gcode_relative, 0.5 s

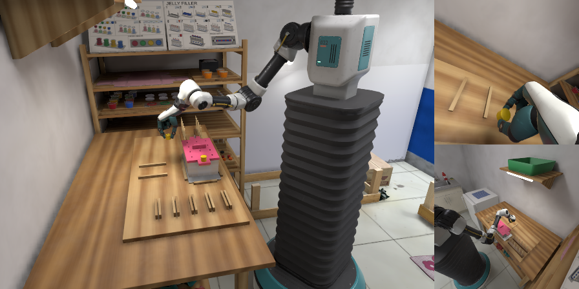R 477 -485 157, 0 0 -100, 63 -77 0, 7, tips 15 31 124, 16 61 125, 7 45 63, -10 42 56, -22 42 51. Base. Camera 1171 526 630, -64 -66 -39, -71 70 -2

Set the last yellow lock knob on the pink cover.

G91 G1 X-105.5 Y-0.6 Z1.2 A0.2 B0.1 C-8.7 S0.0
